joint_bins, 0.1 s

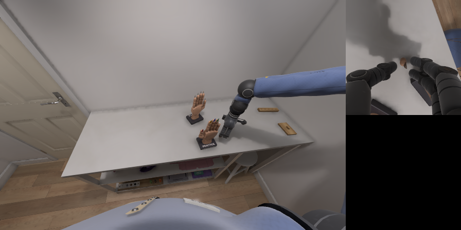R joints 107 54 -130 122 -63 -5 -3, 603 -343 918, 0 0 -100, -92 39 0, 26, tips 0 -25 176, 15 23 178, -15 23 178. Torso joints 794. Base. Camera 135 -4 1607, 67 3 -75, 4 -100 0

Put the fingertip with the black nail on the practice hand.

120 129 134 126 126 125 126 44 128 128 128 128 128 128 128 128 128 130 128 128 128
